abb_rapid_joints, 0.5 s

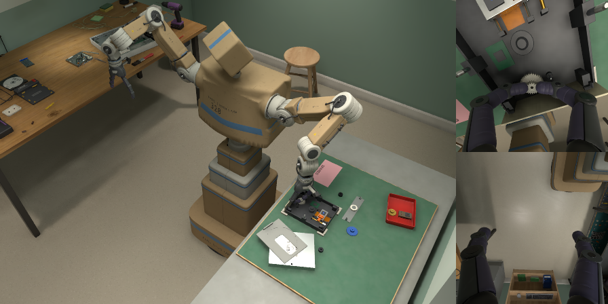R joints -3 146 9 97 -78 55 21, 309 -469 268, 0 0 -100, 0 100 0, 126, tips 0 -74 146, 0 74 147. L joints 2 125 -25 135 -47 9 -70, 212 475 29, 0 0 -100, 94 -35 0, 10, tips 0 14 130, 0 -13 130. Torso joints 391. Base. Camera 1236 888 1386, -56 -44 -70, -60 80 -2
T_ROB_R: MoveAbsJ [-3.0,146.5,8.8,96.6,-77.9,55.2,21.0], vmax, fine, tool0;
T_ROB_R: g_MoveTo 126.1;
T_ROB_R: Set_thumb [0.0,-74.4,146.1];
T_ROB_R: Set_index [0.0,73.6,146.7];
T_ROB_L: MoveAbsJ [2.4,125.5,-25.4,134.9,-47.5,8.9,-70.4], vmax, fine, tool0;
T_ROB_L: g_MoveTo 10.1;
T_ROB_L: Set_thumb [0.0,13.6,129.9];
T_ROB_L: Set_index [0.0,-13.1,130.1];
Set_torso [391.3];
Set_base [0.0,0.0,0.0];

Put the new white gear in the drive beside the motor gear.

T_ROB_L: MoveAbsJ [2.1,125.2,-25.2,134.9,-47.5,8.6,-70.2], vmax, fine, tool0;
T_ROB_L: g_MoveTo 7.6;
T_ROB_L: Set_thumb [0.0,11.7,129.0];
T_ROB_L: Set_index [0.0,-11.2,129.2];
Set_base [-0.1,0.0,0.0];
